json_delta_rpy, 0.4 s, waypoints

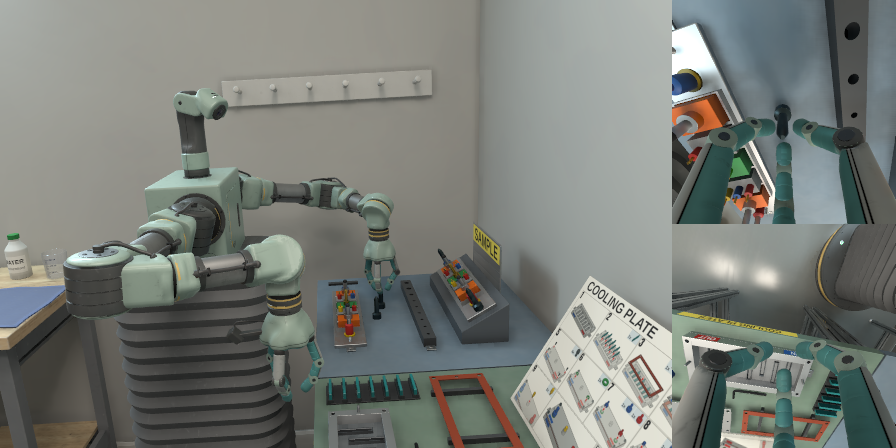R 259 -463 985, 0 0 -100, 31 95 0, 30, tips 0 -22 147, 20 12 147, -20 12 147. L 483 175 917, 0 0 -100, 97 26 0, 23, tips 0 20 147, 17 -10 147, -17 -10 147. Base. Camera 347 -1332 1502, 1 97 -25, 100 -2 -6

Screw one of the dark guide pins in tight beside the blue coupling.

{"right": {"position": {"x": -0.1, "y": 0.2, "z": 0.1}, "index": {"index_x": 0.1, "index_y": 0.0, "index_z": 0.0}, "middle": {"middle_x": 0.6, "middle_y": 0.0, "middle_z": 0.3}}, "left": {"position": {"x": 0.2, "y": 0.2, "z": -8.6}, "rotation": {"roll": 0.3, "pitch": -0.2, "yaw": 0.1}, "grip": 0.17, "index": {"index_x": 0.8, "index_y": -0.7, "index_z": 0.7}, "middle": {"middle_x": -0.3, "middle_y": -0.2, "middle_z": 0.2}}}
